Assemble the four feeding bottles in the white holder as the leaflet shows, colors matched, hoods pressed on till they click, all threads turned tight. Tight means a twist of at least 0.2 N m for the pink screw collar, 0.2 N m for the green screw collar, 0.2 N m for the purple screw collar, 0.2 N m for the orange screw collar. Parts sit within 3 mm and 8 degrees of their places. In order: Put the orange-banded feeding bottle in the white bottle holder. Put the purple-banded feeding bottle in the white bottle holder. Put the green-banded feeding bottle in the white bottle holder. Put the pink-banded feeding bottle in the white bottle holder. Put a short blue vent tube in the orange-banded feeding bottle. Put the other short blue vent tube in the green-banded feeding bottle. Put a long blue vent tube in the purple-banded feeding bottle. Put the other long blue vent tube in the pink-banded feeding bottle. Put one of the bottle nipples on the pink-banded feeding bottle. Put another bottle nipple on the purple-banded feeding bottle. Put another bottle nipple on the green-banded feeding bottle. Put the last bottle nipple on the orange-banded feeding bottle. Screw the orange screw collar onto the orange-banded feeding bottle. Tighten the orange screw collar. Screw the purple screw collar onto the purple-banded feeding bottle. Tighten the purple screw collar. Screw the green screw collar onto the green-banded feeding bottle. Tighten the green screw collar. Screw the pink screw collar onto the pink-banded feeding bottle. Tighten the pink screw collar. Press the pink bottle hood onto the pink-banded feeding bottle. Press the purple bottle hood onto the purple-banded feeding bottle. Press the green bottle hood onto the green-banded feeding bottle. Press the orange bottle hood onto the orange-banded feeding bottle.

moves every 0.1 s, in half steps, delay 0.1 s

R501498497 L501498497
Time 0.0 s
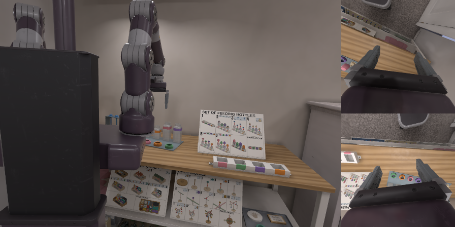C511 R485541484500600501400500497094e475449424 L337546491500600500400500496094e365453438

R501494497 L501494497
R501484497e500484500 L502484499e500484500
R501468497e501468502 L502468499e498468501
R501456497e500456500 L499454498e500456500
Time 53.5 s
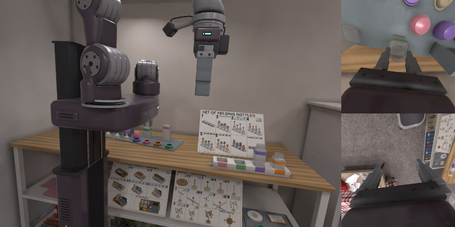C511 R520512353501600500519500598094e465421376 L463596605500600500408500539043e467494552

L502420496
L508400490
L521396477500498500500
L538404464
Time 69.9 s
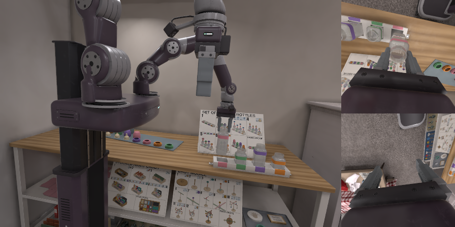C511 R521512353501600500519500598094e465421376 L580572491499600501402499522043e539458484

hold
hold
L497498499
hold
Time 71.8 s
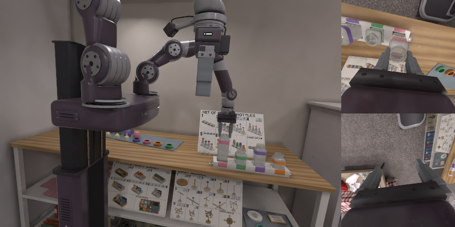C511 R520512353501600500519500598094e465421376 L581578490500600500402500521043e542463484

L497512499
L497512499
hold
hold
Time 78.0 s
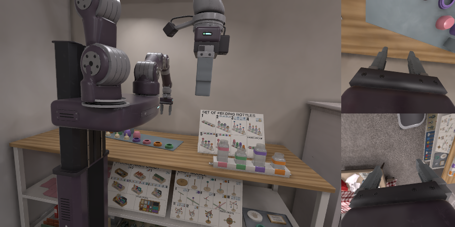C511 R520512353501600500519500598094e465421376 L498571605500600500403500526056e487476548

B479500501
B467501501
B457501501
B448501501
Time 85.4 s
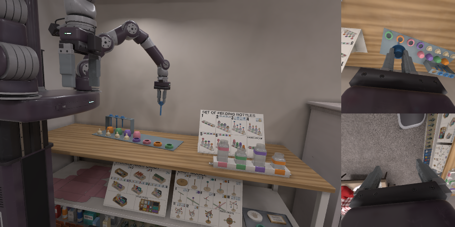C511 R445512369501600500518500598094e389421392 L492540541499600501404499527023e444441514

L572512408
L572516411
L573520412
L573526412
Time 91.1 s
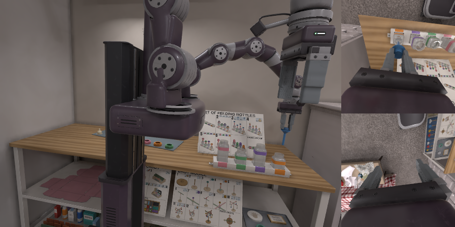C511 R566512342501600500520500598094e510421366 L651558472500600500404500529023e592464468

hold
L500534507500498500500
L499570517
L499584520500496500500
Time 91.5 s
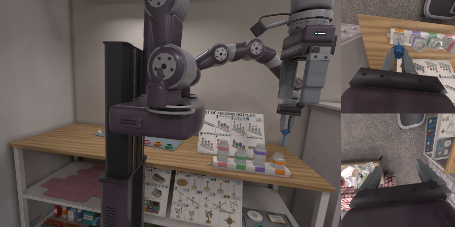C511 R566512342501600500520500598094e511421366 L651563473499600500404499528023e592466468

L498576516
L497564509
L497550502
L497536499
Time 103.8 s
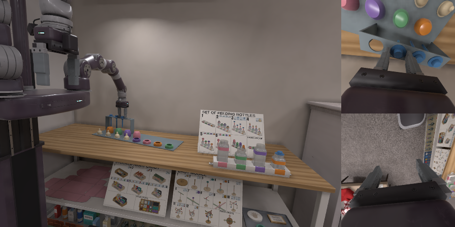C511 R429512372501600500519500598094e373421395 L408585628502600507404500528042e396487568

L501498497
L501498497500500500479
hold
hold
L499498498
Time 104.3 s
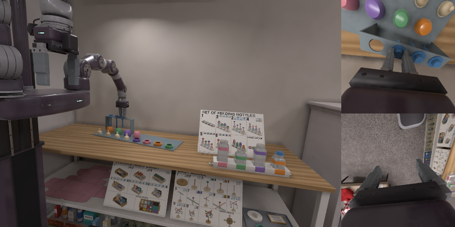C511 R429512372501600500519500598094e373421395 L408585628502600507404500528024e396487568

L499492498
L499466498500500500497
L499436498
L501412497
L501400494
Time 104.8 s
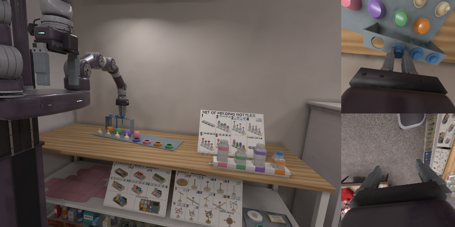C511 R429512372501600500519500598094e373421395 L408579628502600507404500528023e396482568

L512400482
L524410468
L541424450
L554436432497500499500
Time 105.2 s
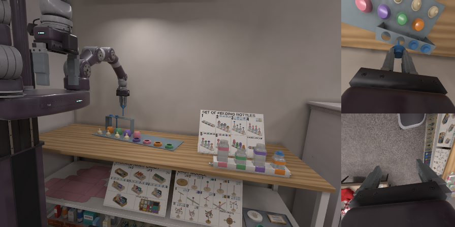C511 R428512372501600500519500598094e373421395 L410559625502600507404500528023e397466562

L562448422
L566456417
L566464415
L566470414
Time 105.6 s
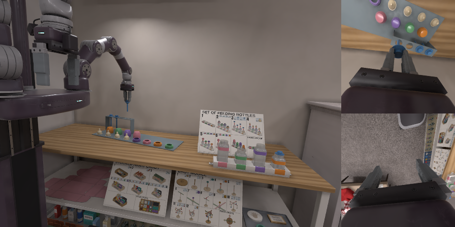C511 R429512372501600500519500598094e373421395 L423548610502600507404500528023e403452552

L568474413497500499500
L570478412
L570482412
L570484412497500499500
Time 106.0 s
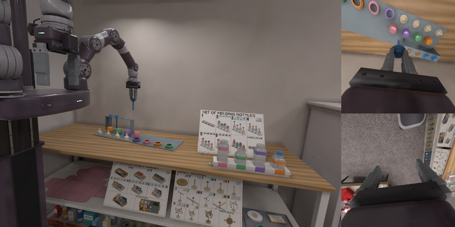C511 R429512372501600500519500598094e373421395 L438543593502600507404500528023e409444540

L570486412
L570490412
L568492413498500501500
L567494412499500503500
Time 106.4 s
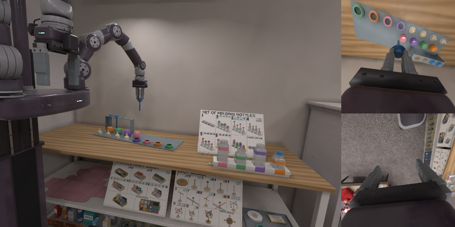C511 R429512372501600500519500598094e373421395 L453540575502600506404500527023e416440531

L570496412
L570498412
L570498412
L570500412
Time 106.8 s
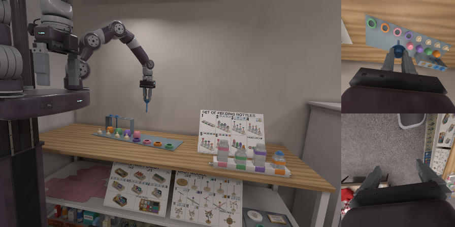C511 R429512372501600500519500598094e373421395 L467540558500600507404498527023e423440522

L570504412
L570506412
L568510413
L569512415500500496500
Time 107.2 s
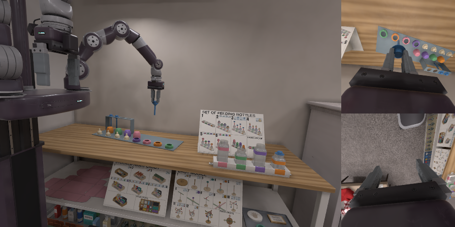C511 R429512372501600500519500598094e373421395 L482541540500600507404498527023e431442514

L569514415
L568518413
L568524413
L566532417
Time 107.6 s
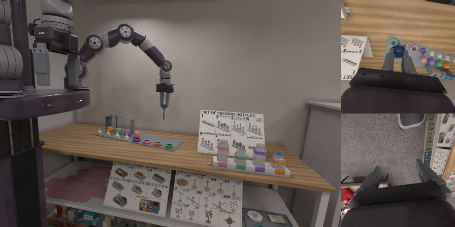C511 R429512372501600500519500598094e373421395 L497544523501600507404499527023e441448506

L559540426
L548546438501502497500
L532544458
L515538476
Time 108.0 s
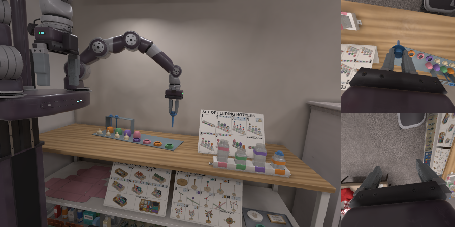C511 R429512372501600500519500598094e373421396 L510552508501600507404499528023e450459498

L505522490
L501508497
hold
hold
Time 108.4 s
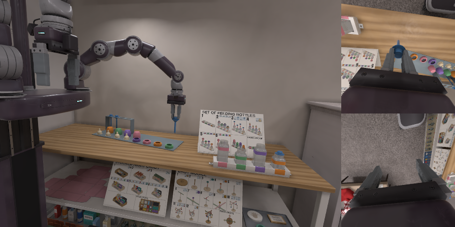C511 R429512372501600500519500598094e373421396 L513557505501600507404499528023e453464497

L497498499
hold
B502500500
B508500500
B517500500
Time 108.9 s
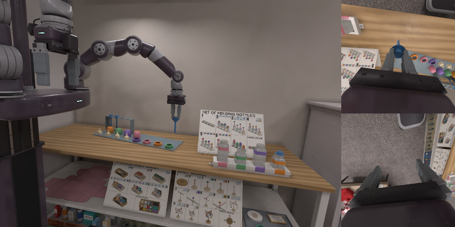C511 R429512372501600500519500598094e373421395 L513557505502600507404500528023e453464497

B526499500
B535499500
B543499501
B549499501
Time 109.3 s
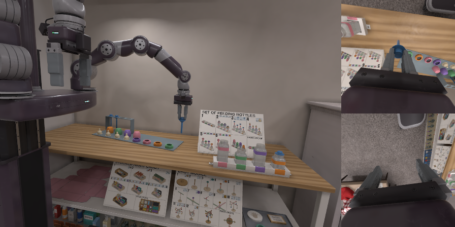C511 R441512369501600500519500598094e383421393 L524557502502600507404500528023e463464495

B555499500
B559499500
B562499501
B564499501
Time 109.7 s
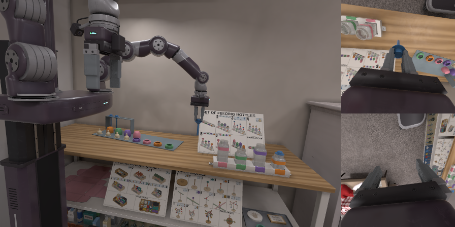C511 R464512365501600500519500598094e405421389 L548557498502600507404500528023e485464490

B565499500
B564499500
B561499500
B557499500
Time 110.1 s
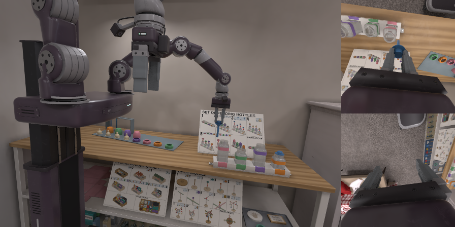C511 R491512359500600500519500598094e432421383 L575558492502600507404500528023e511464485

B552499501
B546499501
B539499500
B531500500
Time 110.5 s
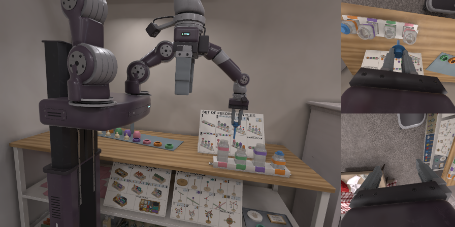C511 R510512355500600500519500598094e453421379 L593558489502600507404500528023e533463481

B522500500
B512500500
hold
hold
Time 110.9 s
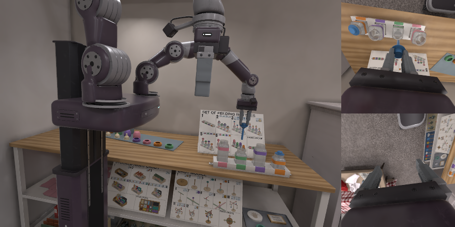C511 R520512354500600500519500598094e463421377 L603558487502600507404500528023e542463479

hold
hold
hold
hold
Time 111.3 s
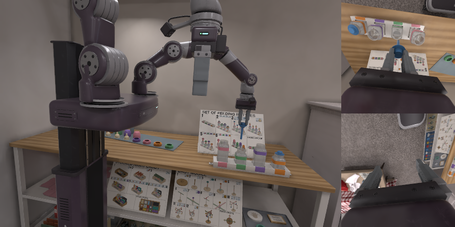C511 R519512354501600500519500598094e464421377 L602557487502600507404500528023e543464479

hold
hold
hold
hold
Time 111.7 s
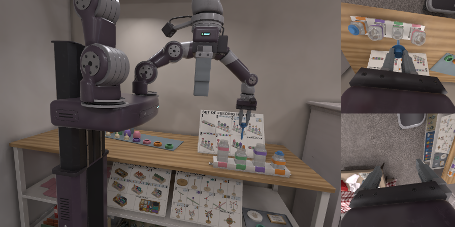C511 R519512354501600500519500598094e463421377 L603557487502600507404500528023e543464479

hold
hold
hold
hold
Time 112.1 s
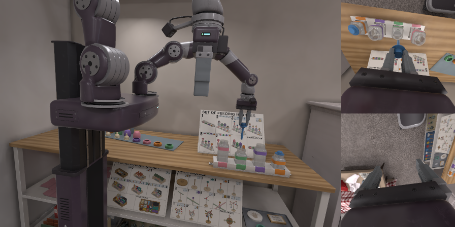C511 R520512354500600500519500598094e464421377 L603558487502600507404500528023e543464479

hold
hold
L496498500
hold
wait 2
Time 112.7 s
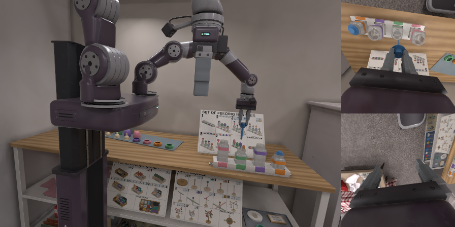C511 R519512354501600500519500598094e464421377 L602557487502600507404500528023e542463479

L501534497
L504568495
L506584494
L506578494
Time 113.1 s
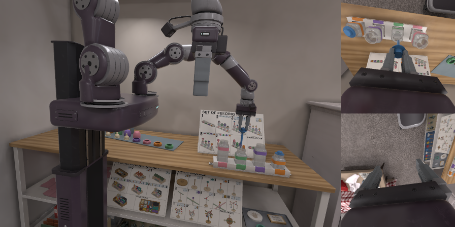C511 R519512354501600500519500598094e464421377 L603567486501600507404499528023e545468479

L502564496
L499550498
L497536499
L497526499
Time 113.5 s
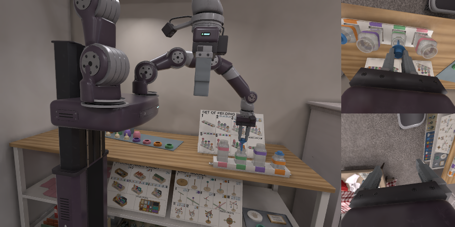C511 R519512354501600500519500598094e463421377 L604580486501600507404499527023e548479478

L497512499
hold
hold
hold
hold
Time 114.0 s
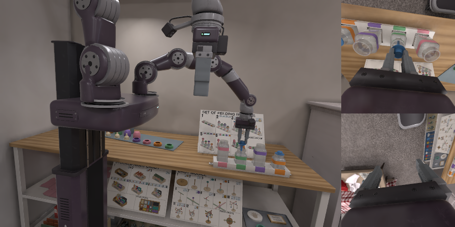C511 R519512354501600500519500598094e464421377 L604582486502600507404500528023e548482478

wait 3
L499514503
L500530504
L499536503
L500532500
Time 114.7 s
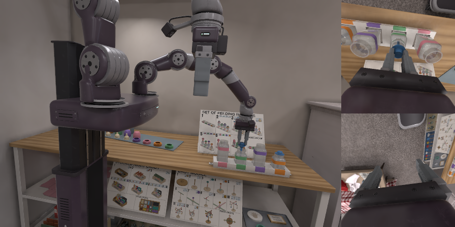C511 R519512354501600500519500598094e464421377 L604586486502600507404500528023e549485479

L499526498
L497518499
hold
hold
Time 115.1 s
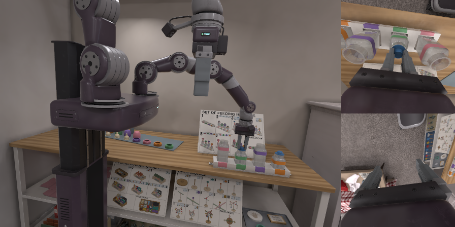C511 R519512354501600500519500598094e463421377 L604591486502600507404500528024e550489479

hold
hold
L497504499500500500519
hold
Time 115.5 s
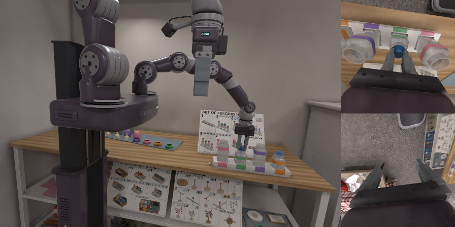C511 R519512354501600500519500598094e464421377 L604591486502600507404500528023e550490479

hold
hold
L493484504
L491454508
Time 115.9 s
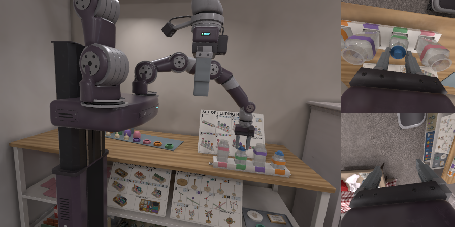C511 R519512354501600500519500598094e464421377 L604592486502600507404500528042e550490479

L481428522
L461418544
L445424563499500503500
L436436574
